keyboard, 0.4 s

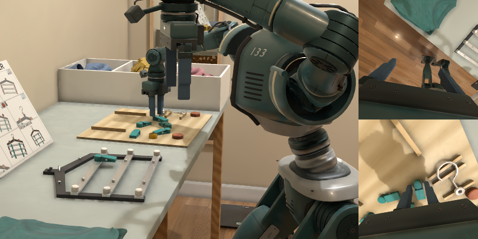R -77 518 2132, 0 100 1, 64 -1 77, 31. L -1 210 1069, 0 100 0, -20 0 98, 110. Base. Camera 556, 0 25 97, 100 -2 0

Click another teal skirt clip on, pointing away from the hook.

R> f11
